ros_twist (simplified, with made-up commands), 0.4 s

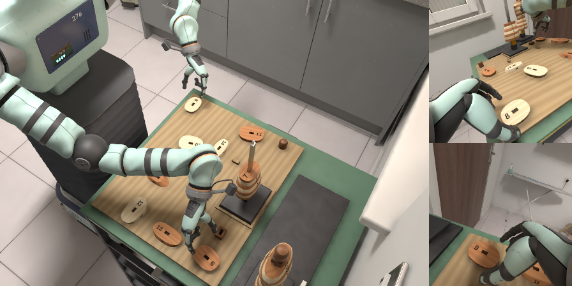R 637 -177 68, 44 -9 -89, -19 -98 0, 42, tips 12 2 105, 12 77 105, 5 36 62. L 322 223 63, -1 -46 -89, -100 3 0, 38, tips 13 -5 104, 13 -73 105, 5 -37 62. Base. Camera 856 -448 983, -32 48 -82, 83 55 -1

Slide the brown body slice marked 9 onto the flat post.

right_twist: {linear: {x: 0.000, y: 0.000, z: 0.000}, angular: {x: 0.00, y: 0.00, z: 0.00}}
right_gripper: {position: 0.042}
right_thumb: {thumb_x: 0.000, thumb_y: 0.000, thumb_z: 0.000}
right_index: {index_x: 0.000, index_y: 0.000, index_z: 0.000}
right_middle: {middle_x: 0.000, middle_y: 0.000, middle_z: 0.000}
left_twist: {linear: {x: 0.029, y: -0.045, z: -0.075}, angular: {x: 0.00, y: 0.00, z: 0.00}}
left_gripper: {position: 0.038}
left_thumb: {thumb_x: 0.000, thumb_y: 0.000, thumb_z: 0.000}
left_index: {index_x: 0.000, index_y: 0.000, index_z: 0.000}
left_middle: {middle_x: 0.000, middle_y: 0.000, middle_z: 0.000}
cmd_vel: {linear: {x: 0.000, y: 0.000}, angular: {z: 0.000}}
